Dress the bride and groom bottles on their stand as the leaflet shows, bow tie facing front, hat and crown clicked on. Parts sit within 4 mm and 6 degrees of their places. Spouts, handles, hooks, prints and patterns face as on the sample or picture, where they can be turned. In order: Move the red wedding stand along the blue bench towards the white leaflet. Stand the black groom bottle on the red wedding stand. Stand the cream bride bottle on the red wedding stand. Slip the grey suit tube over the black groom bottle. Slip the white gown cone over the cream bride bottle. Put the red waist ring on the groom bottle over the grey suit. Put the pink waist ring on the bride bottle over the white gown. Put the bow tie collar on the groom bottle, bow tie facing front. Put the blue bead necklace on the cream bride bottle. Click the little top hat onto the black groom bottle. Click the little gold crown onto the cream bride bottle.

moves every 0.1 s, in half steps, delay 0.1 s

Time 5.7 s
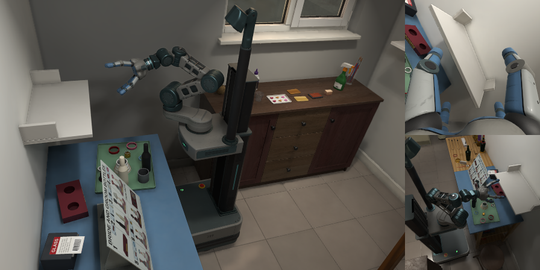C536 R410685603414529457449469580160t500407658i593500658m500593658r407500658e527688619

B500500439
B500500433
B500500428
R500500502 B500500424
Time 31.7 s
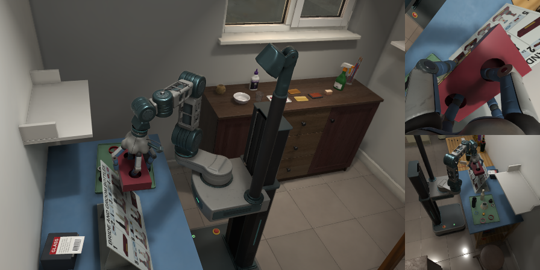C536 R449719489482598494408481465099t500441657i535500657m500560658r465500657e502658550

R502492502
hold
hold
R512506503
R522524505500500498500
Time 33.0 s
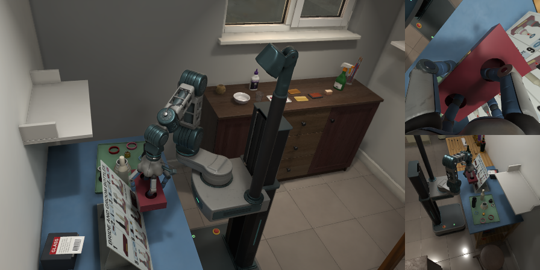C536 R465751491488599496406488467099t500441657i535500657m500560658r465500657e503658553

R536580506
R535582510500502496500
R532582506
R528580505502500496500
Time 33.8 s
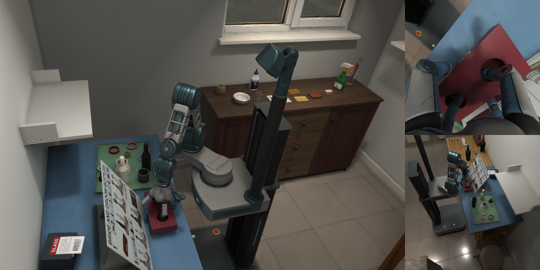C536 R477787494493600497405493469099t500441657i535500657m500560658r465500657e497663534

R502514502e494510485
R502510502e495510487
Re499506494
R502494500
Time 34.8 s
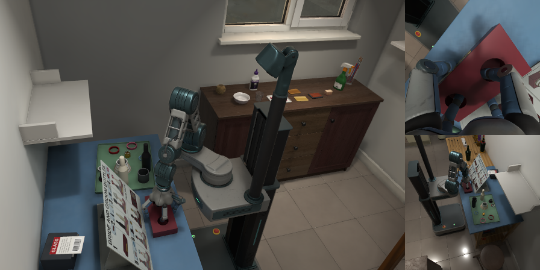C536 R477792493494600498405493469099t500441657i535500657m500560658r465500657e495665529

R502500500t500531493i459500477m500453486r541500477
Rt500514498i480500492m500478497r520500492
Rt500499500i501500500m500501500r499500500
Rt500498500i503500500m500503500r497500500
Rt500496500i504500500m500504500r496500500
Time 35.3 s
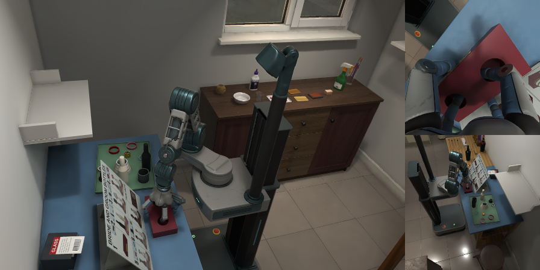C536 R477792493493600498405493469103t500439657i536500657m500562658r463500657e495665529

Rt500488500i521500500m500512500r479500500
Rt500486501i530500500m500514500r471500500
Rt500494501i524500500m500508500r476500500
Rt500504500m500499499r488500499
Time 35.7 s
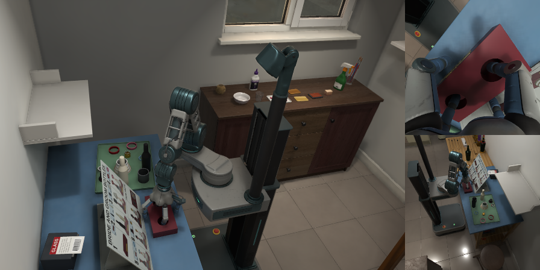C536 R477792493493600497405493469128t500427657i559500658m500574658r441500658e495665529

Rt500507500m500493500
Rm500493500r499500500
Rr498500500
Ri502500500
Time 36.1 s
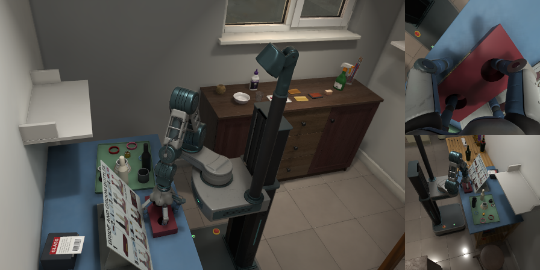C536 R477792493493600497405493469116t500433658i565500658m500568658r435500657e495665529

Ri503500500
Ri503500499
Rr497500500
R498498500i503500499
Ri504500500
hold
Ri504500500r496500500
hold
R500494500i504500500
R500478500
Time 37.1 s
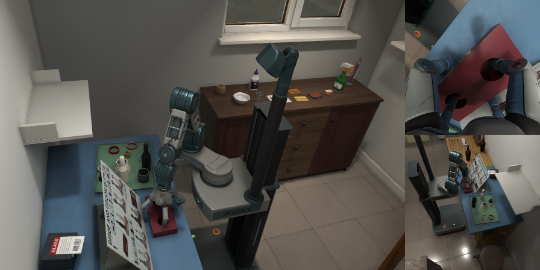C536 R477792493493600497405493469115t500433658i566500657m500567658r435500658e495665529

R500462502i504500500
R500456500
R500462500i499500500r501500500
R500478498i498500500r502500500
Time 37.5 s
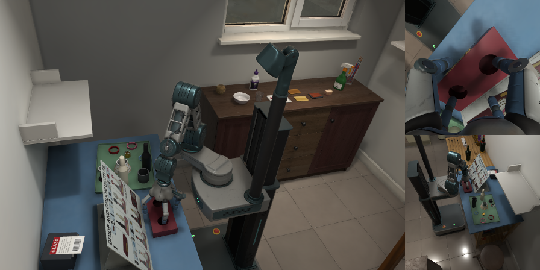C536 R477784493493600497405493469115t500433658i569500657m500567658r431500658e498662535

hold
Ri498500500
hold
R500496502
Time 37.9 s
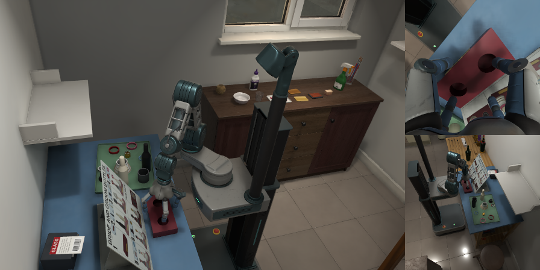C536 R477783493493600497405493469115t500433658i567500657m500567658r433500658e498661537

R497482506
R497470510
R497464512
R497470508
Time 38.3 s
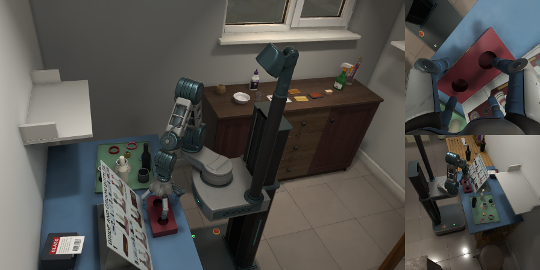C536 R476778495493600497405493469115t500433658i567500657m500567658r433500658e500660540

R498484504
hold
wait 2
Rt500498500i505500500m500502500r495500500
Rt500490502i521500499m500510502r482500499
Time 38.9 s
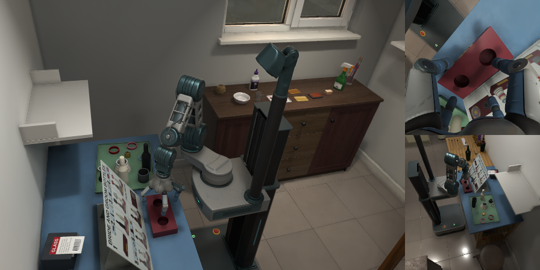C536 R476775496493600497405493469115t500433658i567500657m500567658r433500658e501659544

Rt500484501i537500493m500519501r458500491
Rt500479500i543500487m500522500r457500487
Rt500484498i538500482m500517498r462500482
hold
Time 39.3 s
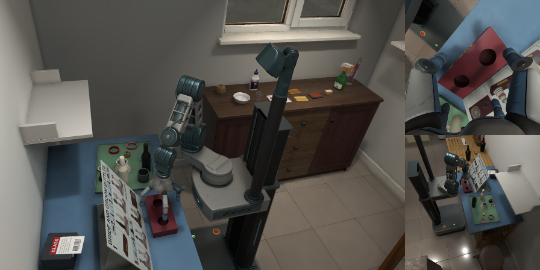C536 R476775496493600497405493469149t500416659i600500653m500584659r398500652e501659544

Ri512500491r489500491
hold
R500498500t500501500m500498500
R499492508500496502500t500513500m500488500
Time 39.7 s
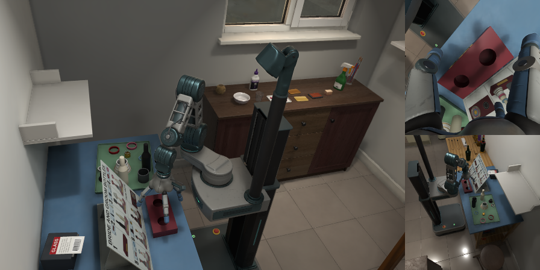C536 R476775496493600497405493469160t500407657i623500639m500593657r377500639e501659544

R496486520502494502500m500488500
R494482530503492504500t500511500m500489500
R494478534503490506500t500512500m500489500
R496478536503488506500t500512500m500489500e529498540
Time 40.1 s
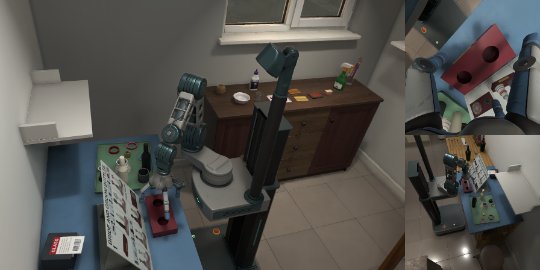C536 R475773499491600498407491466141t500421657i624500638m500581658r376500638e503659548

R495480538503488506500t500511500m500489500
R496480536505486509500t500511500m500489500
R494480534505486509500t500512500m500489500
R494482536505486507500t500512500m500489500e526498531
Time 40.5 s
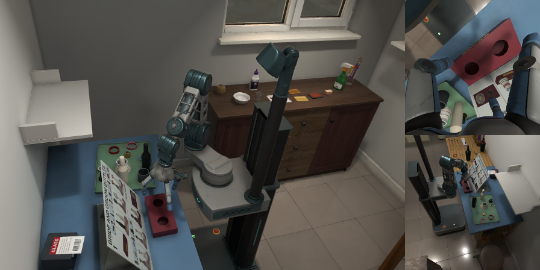C536 R474768507486599499411487456114t500435658i624500638m500568658r376500638e509658557

R493482537505486507500t500512500m500489500
R493480537507484509500t500512500m500489500
R494482536507484509500t500512500m500488500e526500531
R494482536507484509500t500511500m500488500e529500528
